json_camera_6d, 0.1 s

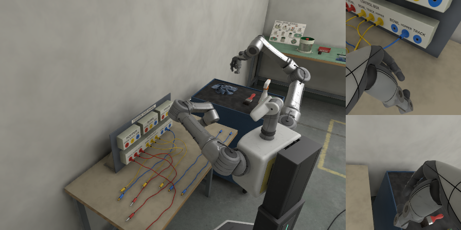R 414 -292 1755, -17 86 49, -33 -52 79, 9, tips 17 32 122, 18 69 124, 6 47 80, -10 43 72. L 140 99 1844, -2 33 94, 94 -31 13, 10, tips 17 -32 122, 18 -70 124, 7 -47 80, -11 -44 71. Base. Camera 1171, 1 -84 -54
{"right": {"position": [0.414, -0.292, 1.755], "rotation": [-0.929, 0.029, -0.370, -0.331, -0.516, 0.790], "gripper": 0.009, "thumb": [0.017, 0.032, 0.122], "index": [0.018, 0.069, 0.124], "middle": [0.006, 0.047, 0.080], "ring": [-0.010, 0.043, 0.072]}, "left": {"position": [0.140, 0.099, 1.844], "rotation": [-0.333, -0.892, 0.306, 0.943, -0.306, 0.133], "gripper": 0.010, "thumb": [0.017, -0.032, 0.122], "index": [0.018, -0.070, 0.124], "middle": [0.007, -0.047, 0.080], "ring": [-0.011, -0.044, 0.071]}, "base": [0.000, 0.000, 0.000]}

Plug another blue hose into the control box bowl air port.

{"right": {"position": [0.414, -0.292, 1.756], "rotation": [-0.929, 0.030, -0.370, -0.331, -0.516, 0.790], "gripper": 0.009, "thumb": [0.017, 0.033, 0.122], "index": [0.018, 0.069, 0.123], "middle": [0.006, 0.047, 0.080], "ring": [-0.010, 0.043, 0.072]}, "left": {"position": [0.183, 0.101, 1.856], "rotation": [-0.189, -0.921, 0.339, 0.981, -0.193, 0.021], "gripper": 0.010, "thumb": [0.016, -0.032, 0.123], "index": [0.018, -0.069, 0.124], "middle": [0.007, -0.047, 0.080], "ring": [-0.011, -0.043, 0.071]}, "base": [0.000, 0.000, 0.000]}
